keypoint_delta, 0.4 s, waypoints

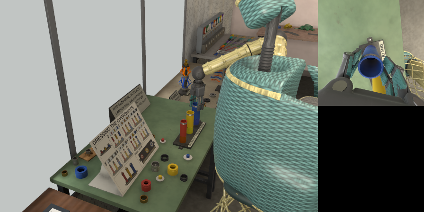R 249 921 1718, 1 100 1, 56 0 -83, 61. Base. Camera 1064, 0 47 88, 100 0 0

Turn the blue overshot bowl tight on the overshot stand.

R502501500465500444534499553
